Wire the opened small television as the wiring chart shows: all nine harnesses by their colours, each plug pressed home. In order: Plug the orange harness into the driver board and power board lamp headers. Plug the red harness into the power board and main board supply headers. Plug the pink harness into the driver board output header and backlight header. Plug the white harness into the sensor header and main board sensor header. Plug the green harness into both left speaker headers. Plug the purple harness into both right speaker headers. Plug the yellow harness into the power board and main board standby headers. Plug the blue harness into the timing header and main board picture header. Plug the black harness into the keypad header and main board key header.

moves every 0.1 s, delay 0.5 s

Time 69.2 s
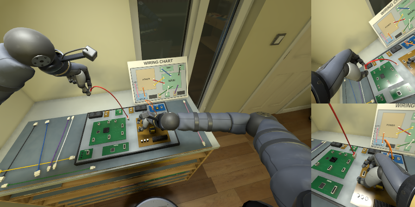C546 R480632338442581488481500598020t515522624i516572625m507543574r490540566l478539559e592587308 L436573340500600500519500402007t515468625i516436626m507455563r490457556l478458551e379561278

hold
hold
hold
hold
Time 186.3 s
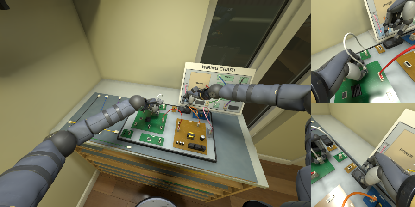C546 R547633379463593492480501598013t515527625i515567625m506543574r490540566l479539559e613553302 L504640369533594499476507403000t517464624i517443625m507455563r490457556l478458551e419597295

L499506500
Lt503470486i505530484
L499507500501500500500t504466483i506533481m500500499
L498509500502500500500
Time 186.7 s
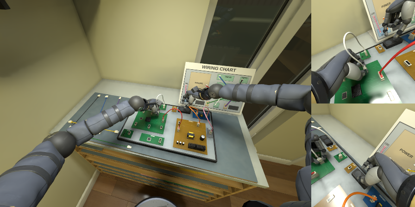C546 R547633379463593492480501598013t515527625i515567625m506543574r490540566l479539559e612553302 L504640369533594498478505402000t517464624i517442625m507455563r490457556l478458551e419597295

L498510501497499501500
L499510501493499502500
L498511501498500501500
L497511500504500500500
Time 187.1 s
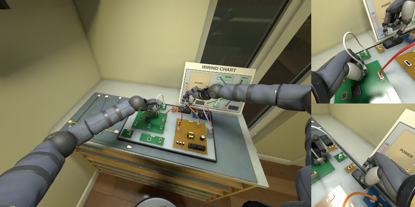C546 R547633379463593492480501598013t515527625i515567625m506543574r490540566l479539559e613553302 L504640369533594499478507403000t517464624i516443625m507455563r490457556l478458551e420597295

L497511500500500501500t503464482
L498511501493500503500
L499512501495499502500
L498512500501499501500
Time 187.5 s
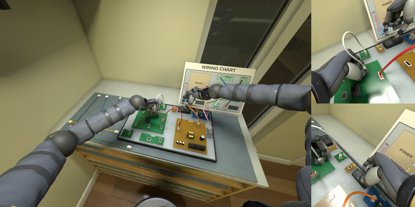C546 R547633379463593492480500598013t515527625i515567625m506543574r490540566l479539559e613553303 L504641369533594496479504402000t517464624i516443625m507455562r490457556l478458551e420597296

hold
L497512500500500501500
hold
hold
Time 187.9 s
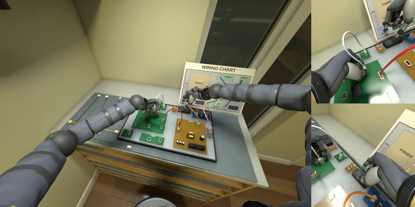C546 R547633379463593492480500598013t515527625i515567625m506543574r490540566l479539559e613553303 L504641369533594495479503402000t517464624i516443625m507455562r490457556l478458551e421596297

L497510500498500501500
L497509500
L497510500502499500500
L497510499506499500500
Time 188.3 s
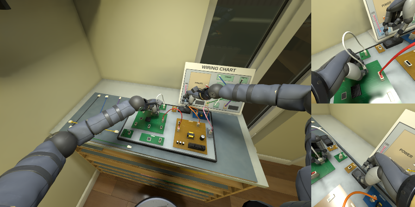C546 R547633379463593492480500598013t515527625i515567625m506543574r490540566l479539559e613553303 L504641369533594497479504402000t517464624i516443625m507455562r490457556l478458551e420597296

L497511500500500501500
L496511501494500502500e503494505
L497511501498500501500
L497511499504499500500
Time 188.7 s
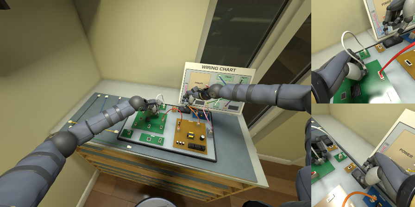C546 R547633379463593492480500598013t515527625i515567625m506543574r490540566l479539559e613553303 L504642369534594500479507403000t518464624i516443625m507455562r490457556l478458551e420598295

L497511499502499500500
L497512501497500502500
hold
hold
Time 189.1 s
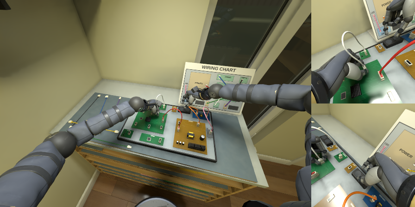C546 R547633379463593492480500598013t515527625i515567625m506543574r490540566l479539559e612553303 L504642369533594498478506403000t518464624i516443625m507455562r490457556l478458551e419597296

Rt500499500i500501500 L498506500t501473488i505526488
L499501500t500490497i501509497
L500500501t500501500i500499500
R499499500 L499500501t500502500i500498500
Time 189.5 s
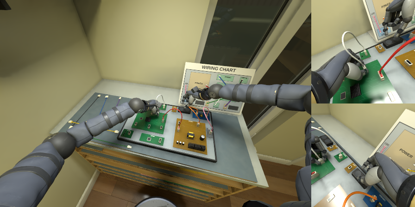C545 R547633379463593492480500598013t515527625i515567625m506543574r490540566l479539559e613553303 L504642369533594499478507403000t518464624i516443625m507455562r490457556l478458551e419597296

R497495497500502501500 L496497501t501503500i500497500
R494492495500504503500 L492492501t500503500i499497500
R491487494500507504500 L485486501500500501500t498507500i499494500m500501505r500502503l501502502
R488484492500509505500 L478483500500500503500t498505500m500501504r500503504l501503503
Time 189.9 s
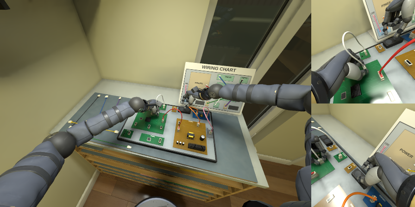C546 R547634379464593492480501598014t515526625i515568625m506543574r490540566l479539559e613553302 L504641368532595498478506403003t518466625i516441625m507455562r490457556l478458551e420597295

R486482490500510505500 L469485498501500506500t498503500i500497500m500501507r500502507l500502505
R486480490500510506500 L462488495502500510500e473485495
R486480490500510506500 L456491493502500513500t499500500m499499504r500500504l500500503e471484493
R486480490500510506500 L453494491502500514500t499499500m499499503e471486490
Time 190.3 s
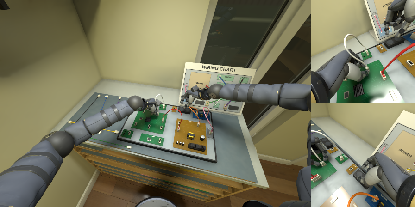C546 R543629377459591495488500599014t515526625i515568625m506543574r490540566l479539559e614551301 L499637369531595499479505402010t517471625i515436625m507456565r490458558l479460552e417595295

R485480490500510506500 L452496491503500514500m500500502r500500502l501500502e472487488
R485481490500510506500 L453498490502500514500m500500502
R484482489500509506500 L453501489502500514500m500500502l500500502
R483483488500508505500 L453504488502500514500l500500501
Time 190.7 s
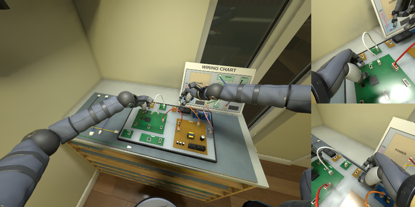C546 R537620373451587502503499600014t515526625i515568625m506543574r490540566l479539559e617552298 L482633367516599502478505403013t516473625i515434625m506456571r490460564l478461557e406589293

R479486484500507504500 L454508486502500514500
R474490479500504502500e492501509 L454510486502500514500
R469495475e488500513 L453510486502500513500
R465498472e484501516 L454510485502500513500e479492479
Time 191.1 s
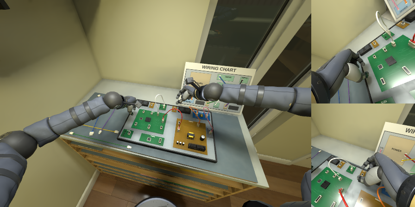C546 R530612369445583510517500599014t515526625i515568625m506543574r490540566l479539559e618553296 L460632362495600506477505403012t515472625i515434625m506456573r490460566l478461559e394585287

R464500470500499499500e480503518 L454511485502500513500e481492479
R466502471e478504519 L454511486503499514500e483494478
R471508474500499500500 L454511485503499514500
R478514477 L454510485502500514500
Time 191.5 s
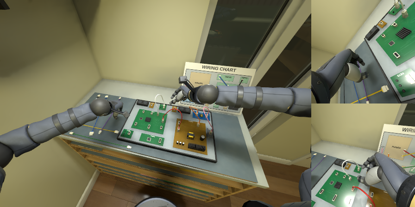C546 R520608361443581513522500597014t515526625i515568625m506543574r490540566l479539559e615554300 L441635357477597509477503403012t515472625i515434625m506456574r490460566l478461559e384582278

R487522481 L454508485502500515500
R494529484 L454508484503500516500
R498533486500501501500e494521501 L455507484503500517500
R499533487500502501500e493520501 L455507484503500517500
